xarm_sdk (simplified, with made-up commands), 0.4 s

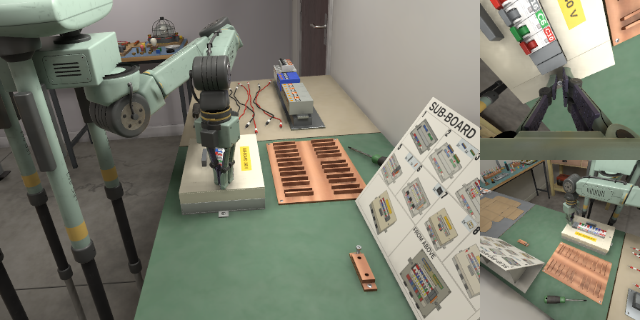R 469 -130 83, 0 0 -100, 89 -45 0, 9. Base. Camera 521 -891 527, -1 88 -47, 100 -2 -6
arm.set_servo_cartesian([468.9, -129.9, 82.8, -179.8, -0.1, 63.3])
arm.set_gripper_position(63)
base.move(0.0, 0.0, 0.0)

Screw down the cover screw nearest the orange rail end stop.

arm.set_servo_cartesian([472.3, -134.1, 82.7, -180.0, 0.3, 13.9])
arm.set_gripper_position(3)
base.move(-0.2, 0.0, 0.0)
